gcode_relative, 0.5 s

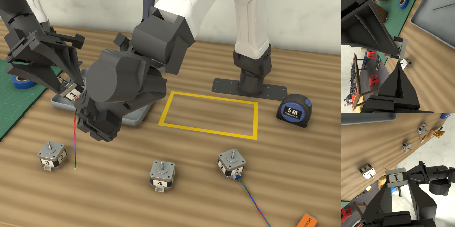R 335 -56 142, 52 64 -56, -26 75 61, 42. L 366 -28 130, 1 -82 -58, -26 56 -79, 1. Camera 797 250 509, -75 -17 -64, -22 97 0

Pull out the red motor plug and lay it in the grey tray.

T1 G91 G1 X-41.2 Y0.1 Z-5.6 A-0.8 B8.5 C5.1 S31.5
T2 G91 G1 X56.8 Y22.0 Z7.8 A2.1 B-8.5 C8.4 S0.0
